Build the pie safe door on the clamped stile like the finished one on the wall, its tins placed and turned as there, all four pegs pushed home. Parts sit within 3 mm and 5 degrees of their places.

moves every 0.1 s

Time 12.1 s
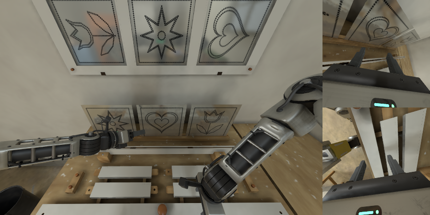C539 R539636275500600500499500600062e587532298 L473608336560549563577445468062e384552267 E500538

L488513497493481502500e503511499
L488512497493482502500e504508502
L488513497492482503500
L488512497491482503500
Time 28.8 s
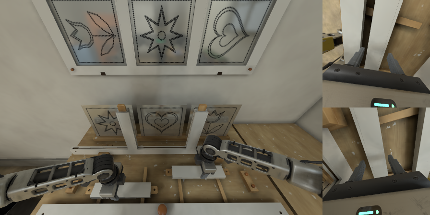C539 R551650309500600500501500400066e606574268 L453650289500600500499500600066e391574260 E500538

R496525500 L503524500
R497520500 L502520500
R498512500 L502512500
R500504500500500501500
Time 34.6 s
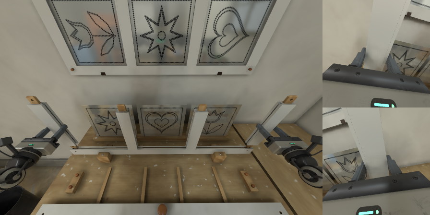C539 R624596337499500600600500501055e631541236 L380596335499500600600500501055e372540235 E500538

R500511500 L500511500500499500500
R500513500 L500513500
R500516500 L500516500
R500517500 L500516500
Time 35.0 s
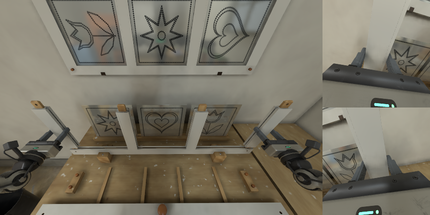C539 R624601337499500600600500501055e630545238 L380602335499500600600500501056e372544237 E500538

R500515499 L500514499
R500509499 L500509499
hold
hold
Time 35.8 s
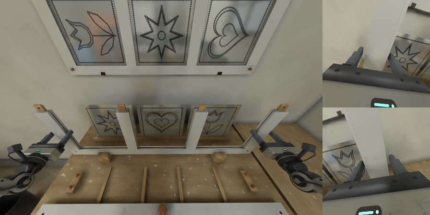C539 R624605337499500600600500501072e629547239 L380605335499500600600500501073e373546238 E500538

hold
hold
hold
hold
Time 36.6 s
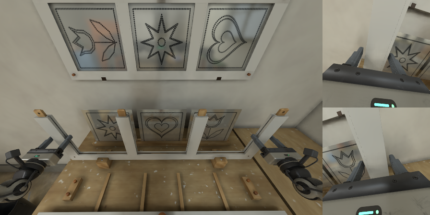C536 R624606337499500600600500501072e629548239 L379606335499500600600500501073e373548238 E500535

hold
hold
hold
hold
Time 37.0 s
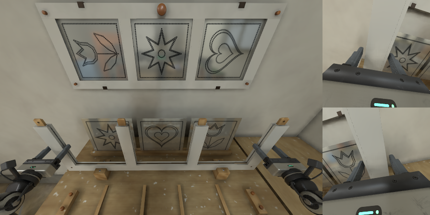C533 R624607337499500600600500501072e629550238 L379607334499500600600500501073e373549237 E500532

hold
hold
hold
hold
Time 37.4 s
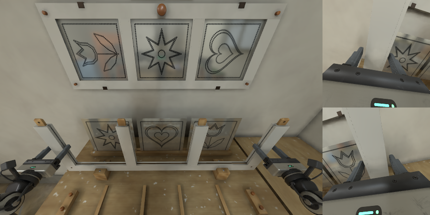C533 R624607337499500600600500501072e629550238 L379607334499500600600500501073e373549237 E500532

hold
hold
hold
hold
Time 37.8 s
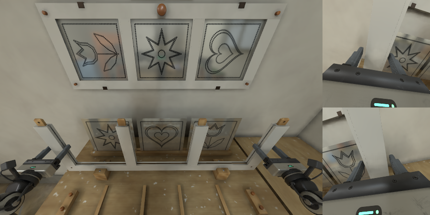C533 R623607337499500600600500501072e629550238 L379607334499500600600500501073e373549237 E500532

hold
hold
hold
hold
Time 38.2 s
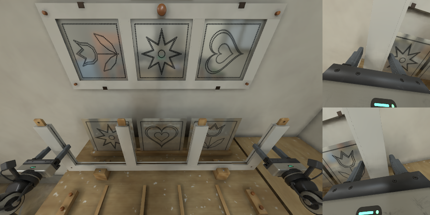C533 R623607337499500600600500501072e629550238 L379607334499500600600500501073e373549237 E500532

R500500490 L500500490
R499500479 L502500479
R493500469499500502500 L508500468500499498500
R484500469498501505500 L516501465498498495500
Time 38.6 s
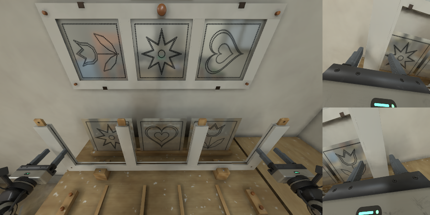C533 R622607329499500600600501501072e630546235 L381607327498501600600499502073e372546234 E500532

R470501486496502510500 L529502480496496490500
R458502507494503515500 L540502499493493486500
R455502519491504517500 L544502512491493484500
R459501521490504516460 L541501516490493485474
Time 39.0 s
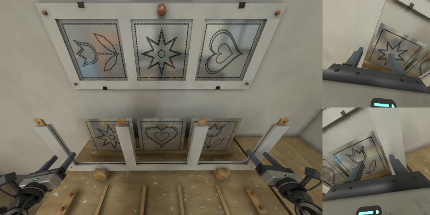C533 R607608328503510599598520495072e630546235 L396608323490511599598481512073e372546234 E500532

R464500520490503516460e498506513 L537499517490493485500e503509516
R468499519489503516466 L535498517489493485500
R472498518488503515500 L531496517489494486500
R474499516488503515500 L527496516488495486500
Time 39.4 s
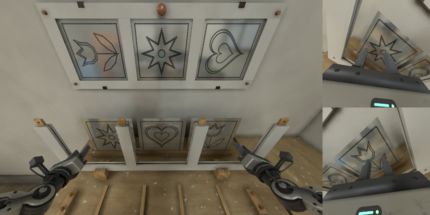C533 R593607336504526596590540485031e629549241 L411607330485529595590464525047e373550241 E500532

R478497514488503515500 L523494516488495487500
R482497512488503514500 L521493516488495487500
R485496511488502514500 L519492516488495487500
R487495510488502514500 L517491515488495487500
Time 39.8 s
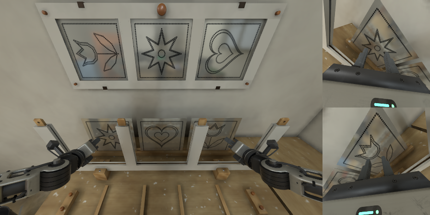C533 R585606342500543590580554474031e628549245 L420604337486547587579453539047e375551248 E500532

R489494508488503514500 L514490515487495487500
R491495507488503513500 L514490515487496487500
R492494506488503513500 L514488515486496487500
R493493506488503513500 L513488515486496487500
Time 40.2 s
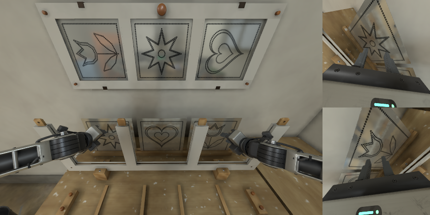C533 R580603345494557582567563461031e628548249 L426599344491565576567448553047e378550256 E500532

R493492505488503513500 L513487515486496486500
R493491505488504513500 L514487514486495486500
R493490504487504513500 L515486514486495487500
R492489504487504513500 L517487514486495487500
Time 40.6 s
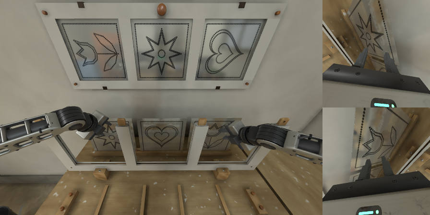C533 R577599348486569571552566446031e627545252 L432594351501580561553448568047e382549265 E500532

R492487503486505513500 L518488514486495487500
R492486503486506513500 L520488513486495487500
R492485502486506512500 L523489512486495487500
R491483502486506512500 L527490512486495488500
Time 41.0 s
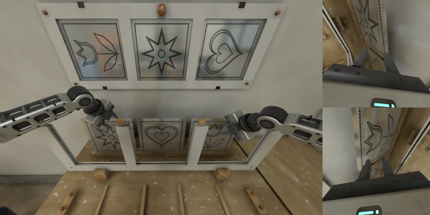C533 R574593349477579557535562430031e625544257 L440589356513589543538455581047e389548276 E500532

R488480501485506511500 L531491512486494488500
R486478501485506511500 L535493511485494489500
R484476500484505510500 L539495510485493489500
R482474499484505509500 L543497509486492490500e536495527
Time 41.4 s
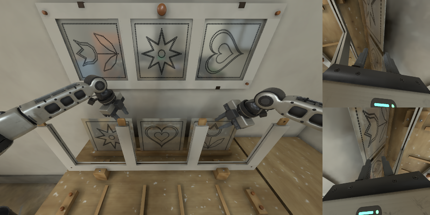C533 R568584349468585541520548415031e622542264 L455585361526593525523469592047e402547288 E500532

R479470498483506508500 L547499508486492491500
R476467497483506507500e484486526 L550500508485491492500
R473465496483505507500e482484527 L553502507485491493500
R470463495483504507500 L552503505486491494500
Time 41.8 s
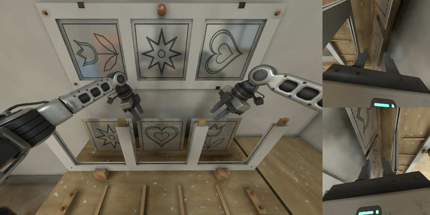C533 R558570348461590522508527404031e615537275 L476585364535593508508488599047e421545298 E500532

R468461494483504506500 L542502503489492496500
R469462493483503505500 L529501502493494498500
R474469494486503504500 L514502501497497499500
R482478495491502503500 L504501501499499500500
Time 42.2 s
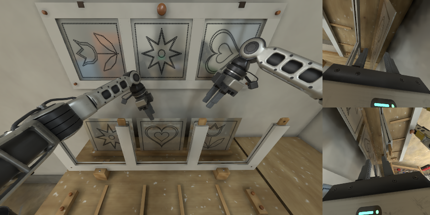C533 R547556345455589504503506400031e605530285 L489586365538592500500500600047e435544302 E500532

R491489497496501501500
R497496499
hold
hold
hold
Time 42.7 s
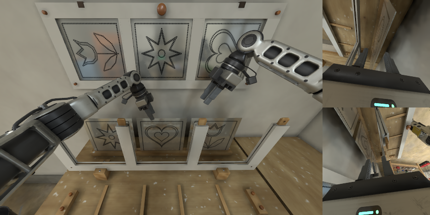C533 R543552344454589500501501400031e603529287 L489586365538592500499500600047e435544302 E500532

hold
L504510500
L508520500
L511529500
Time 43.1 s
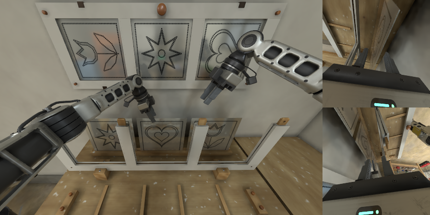C533 R543552345454589500501501400031e603529287 L491590365538592500499500600047e437546302 E500532

L513531501
L512529500
L510523500
L505514500
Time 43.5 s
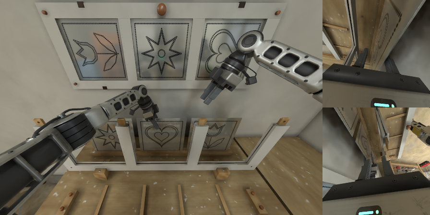C533 R544552344454589500501501400031e603529287 L496602366538592500499500600047e442551301 E500532

hold
L500500500
L500500500500500500460
L500500500500500500460
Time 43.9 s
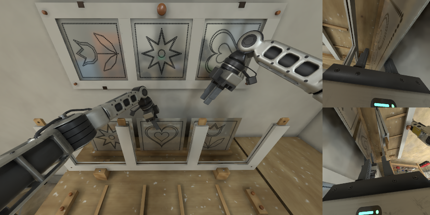C533 R544552345454589500501501400031e603529287 L496603366538592500499500600042e443552301 E500532

L500500500500500500460
L500500500500500500489
L500500500
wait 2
L500491500
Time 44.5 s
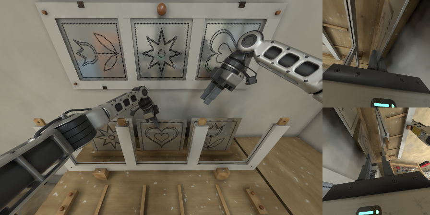C533 R544552345454589500501501400031e603529287 L496603366538592500499500600002e443552301 E500532

L500481500
L500470498500500498500e490485502
L499464495500500495500
L497464488499501490500
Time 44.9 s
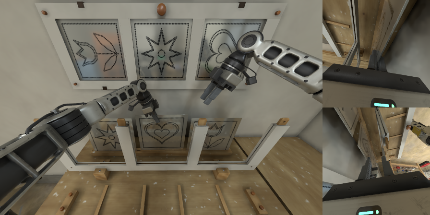C533 R543552345454589500501501400031e603529287 L496593365541591500499500600002e438547302 E500532

L495467481498502485500
L493469479498502483500
R500500500 L493466480499501482500
L494461482500500482500
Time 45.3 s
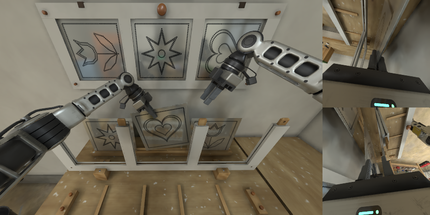C533 R544552345454589500501501400031e603529287 L494579356561580497502502600002e423551298 E500532

L493456483501499482500
L494458480501498483500
L496465477501498484500
L498474480500499487500e480508487
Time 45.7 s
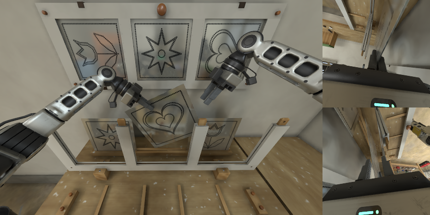C533 R544552345454589500501501400031e603529287 L491562348578562501499500600002e411555292 E500532

L499483486500500491500e486503491
L500492492500500495500
hold
L500499500
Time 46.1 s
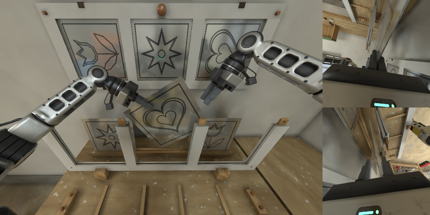C533 R544552345454589500501501400031e603529287 L491558344583556501499500600002e407556289 E500532

L500499501500500499500
R499501500
R497506500499500501500
R494513500
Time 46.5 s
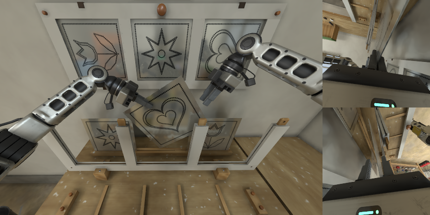C533 R543554345454589499501500400031e603530287 L491558344583556501499500600002e407556289 E500532

R491520500
R488524500
R487525500
R487524499e498507502
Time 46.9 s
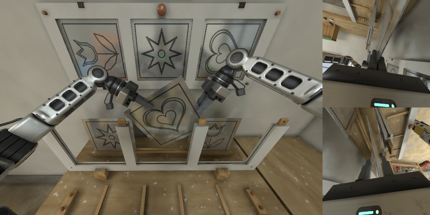C533 R538564345454589499501500400031e603534288 L491558344583556501499500600002e407556289 E500532

R490520499
R492514500
R495508500
hold
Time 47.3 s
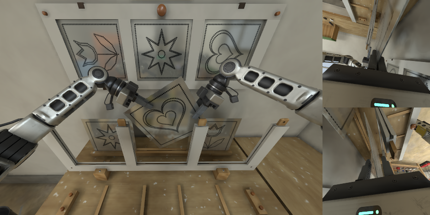C533 R535570344454589499501500400031e602537288 L491558344583556501499500600002e407556289 E500532

hold
R501499500500500500469
hold
R500500500
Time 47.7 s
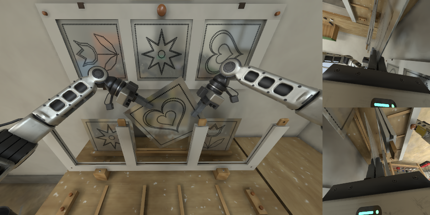C533 R535570345454589499501500400002e602537288 L491558344583556501499500600002e407556289 E500532

hold
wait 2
L500500500500500500524
hold
hold
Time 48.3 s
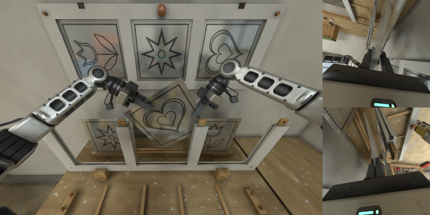C533 R535570344454589499501499400002e602537288 L491558344583556501499500600026e407556289 E500532

hold
L496498500
L489493500
L479486500
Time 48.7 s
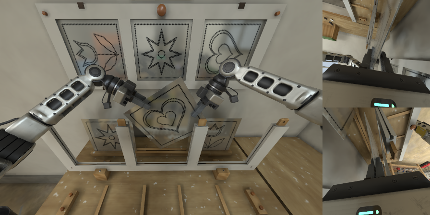C533 R535570344454589499501499400002e602537288 L489557344583556501499500600026e407555289 E500532

L470480499
L469479499
L475483499
L485490500
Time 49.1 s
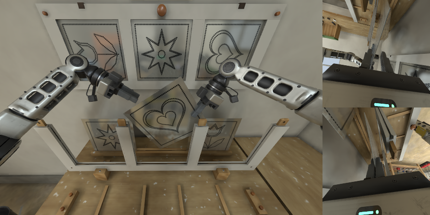C533 R535570345454589499501500400002e602537288 L477549344583556501499500600026e402552287 E500532

L494495500
L499499500
hold
hold
R506493502500500498500 L494506503500500502500
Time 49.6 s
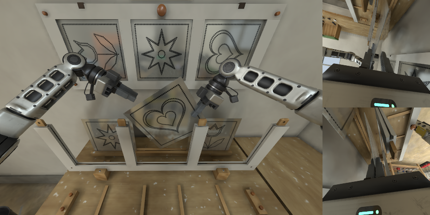C533 R535570345455589499501499400002e602537288 L476548344583556501499500600026e401551287 E500532

R514487504501501495500 L486512507500500504500
R523478507502502490500 L476520511499501507500
R530472508502502487500 L469526514498501510520
R534467508502502485500 L464530517499500511500
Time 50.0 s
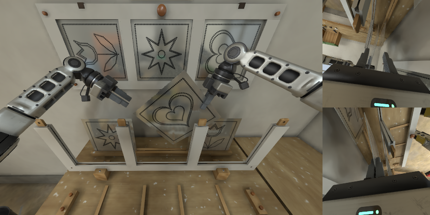C533 R546560348471596502499502400002e601530289 L465557349576565499500502600046e402550287 E500532

R537466507502502484500 L462532518499500512500
R537464504503502483500e495472498 L461533518500500512500
R538464501502502483500e495471496 L462532518500500512500
R538464498501501483500e496467492 L461532517501500511500
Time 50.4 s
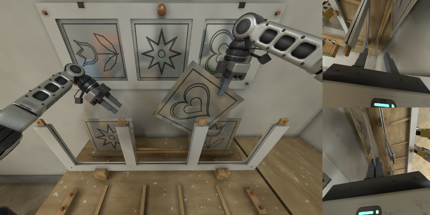C533 R562545349497600505497505400002e598518288 L448571357564577498500502600046e403548288 E500532

R537463495501501483500e496462488 L461531517501500511500
R536463493501501483500e496461485 L461531517501499512500
R535463492500500484500e493463484 L465528515501499511500
R533462491499500485500e490464484 L472522512502500509500
